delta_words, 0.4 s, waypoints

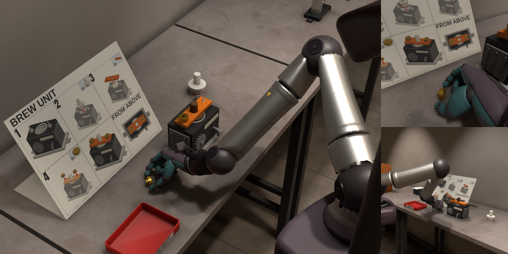R -113 1147 1092, -68 70 -21, -30 0 95, 24, tips 15 19 125, 15 74 125, 7 43 74, -10 40 66, -22 39 59. Base. Camera 1167, 0 66 75, 100 0 0

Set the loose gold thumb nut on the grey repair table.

R left 1 down 2 tipaway 0 close 24t501513498i501490499m500501499r500500500l501500500 B499500500
